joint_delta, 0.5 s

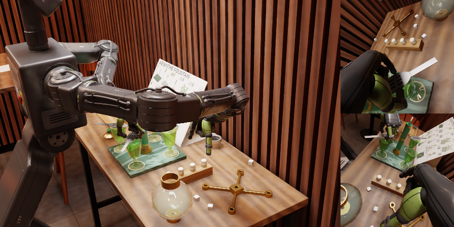R joints 97 69 -109 87 134 -79 -73, 395 -334 220, -26 2 -97, 5 100 0, 72, tips 15 -12 123, 15 106 123, 6 43 74, -10 40 66, -21 40 59. L joints 78 18 -109 134 29 -74 82, 276 -48 147, -1 0 -100, -70 72 0, 20, tips 16 -22 107, 17 -70 108, 6 -45 63, -10 -43 56, -22 -42 51. Torso joints 441. Base. Camera -186 -1270 858, 42 80 -43, 87 -49 -7

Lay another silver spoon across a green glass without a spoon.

Rt500501500i501500500m500500501r500500500l500500500 L484501490487480505501485t500493497i501509497m500500500r500501500l501500500 B500500500
